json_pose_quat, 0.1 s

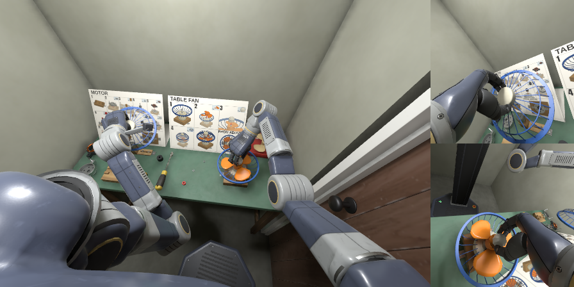R 498 30 155, 0 0 -100, -82 57 0, 26, tips 15 27 124, 24 67 125, 6 68 125, -11 43 55, -22 42 50. L 437 499 290, 42 34 -84, -57 -62 -54, 37, tips 15 -20 124, 23 -73 125, 6 -71 126, -10 -43 56, -22 -42 51. Base. Camera 107 24 740, 60 18 -78, 29 -96 0
{"right": {"position": [0.498, 0.030, 0.155], "rotation": [0.001, -0.463, 0.886, -0.002], "gripper": 0.026, "thumb": [0.015, 0.027, 0.124], "index": [0.024, 0.067, 0.125], "middle": [0.006, 0.068, 0.125], "ring": [-0.011, 0.043, 0.055], "little": [-0.022, 0.042, 0.050]}, "left": {"position": [0.437, 0.499, 0.290], "rotation": [0.248, -0.889, 0.360, -0.138], "gripper": 0.037, "thumb": [0.015, -0.020, 0.124], "index": [0.023, -0.073, 0.125], "middle": [0.006, -0.071, 0.126], "ring": [-0.010, -0.043, 0.056], "little": [-0.022, -0.042, 0.051]}, "base": [0.000, 0.000, 0.000]}

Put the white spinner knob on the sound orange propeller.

{"right": {"position": [0.497, 0.030, 0.150], "gripper": 0.011, "thumb": [0.017, 0.048, 0.117], "index": [0.022, 0.055, 0.122], "middle": [0.005, 0.057, 0.121], "ring": [-0.011, 0.044, 0.055], "little": [-0.021, 0.041, 0.051]}, "left": {"position": [0.437, 0.499, 0.291], "gripper": 0.022, "thumb": [0.019, -0.063, 0.107], "index": [0.021, -0.050, 0.118], "middle": [0.006, -0.052, 0.119], "little": [-0.021, -0.042, 0.051]}}
